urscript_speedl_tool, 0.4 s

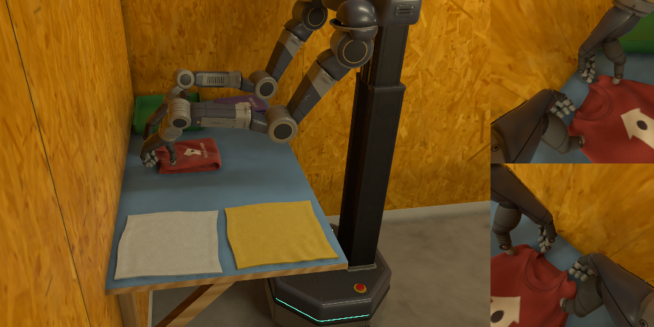R -293 729 1402, 10 98 -15, -92 3 -40, 50, tips 15 14 124, 21 79 125, 4 79 125, -13 80 121, -28 82 110. L -272 729 1279, 10 98 16, 93 -4 -35, 50, tips 15 -14 124, 21 -79 126, 4 -80 125, -13 -79 122, -28 -82 109. Base. Camera 1564, 0 50 87, 100 1 0

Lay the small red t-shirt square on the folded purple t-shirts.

speedl(in_tool([-0.003, -0.003, 0.041, -0.04, -0.02, -0.01]), a=5) # right
rq_move(123) # right
set_thumb([0.000, 0.000, 0.000]) # right
set_index([0.000, 0.000, 0.000]) # right
set_middle([0.000, 0.000, 0.000]) # right
set_ring([0.000, 0.000, 0.000]) # right
set_little([0.000, 0.000, 0.000]) # right
speedl(in_tool([-0.006, 0.003, 0.042, 0.02, -0.01, 0.01]), a=5) # left
rq_move(121) # left
set_thumb([0.000, 0.000, 0.000]) # left
set_index([0.000, 0.000, 0.000]) # left
set_middle([0.000, 0.000, 0.000]) # left
set_ring([0.000, 0.000, 0.000]) # left
set_little([0.000, 0.000, 0.000]) # left
set_base([0.000, 0.000, 0.000])
